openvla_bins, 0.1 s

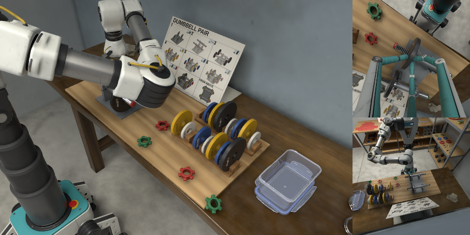R -219 -127 1118, -1 74 67, -71 -48 52, 14, tips 0 -17 198, 7 8 198, -9 8 198. Base. Camera 797, 0 -75 -66

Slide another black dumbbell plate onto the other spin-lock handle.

131 124 124 128 124 125 40 128 127 128 132 129 128 126 128 128 128 128 128
